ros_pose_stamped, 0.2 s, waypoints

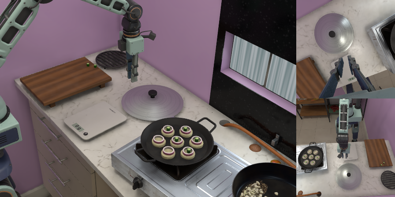R 591 -61 212, 2 1 -100, -15 -99 -1, 20. Base. Camera -231 -1235 1101, 50 65 -57, 80 -60 2
pose: {position: {x: 0.5914, y: -0.0608, z: 0.2120}, orientation: {x: -0.997, y: 0.075, z: -0.011, w: 0.004}}
gripper: {position: 0.0197}
base: {forward: 0.0000, left: 0.0000, turn_left: 0.000}

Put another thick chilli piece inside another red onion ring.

pose: {position: {x: 0.5982, y: -0.0084, z: 0.2120}, orientation: {x: -1.000, y: 0.023, z: -0.016, w: 0.006}}
base: {forward: -0.0001, left: 0.0001, turn_left: 0.000}
